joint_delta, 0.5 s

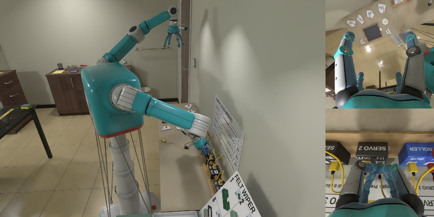R joints 57 47 -96 98 24 -68 70, 480 -288 73, 52 -25 -82, 82 41 39, 12, tips 0 -8 117, -2 0 113, 0 17 123, -17 0 123. L joints 122 39 -88 38 -64 115 -62, 530 218 651, 0 0 -100, 0 -100 0, 126, tips 0 73 123, 73 0 123, 0 -73 123, -73 0 123. Torso joints 604. Base. Camera -162 -1034 868, 38 81 -45, 90 -44 -4

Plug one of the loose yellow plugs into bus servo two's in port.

R492478485462490522510488t500514490i488500488m500463470r537500469 L499495499492499500496500 B500500500
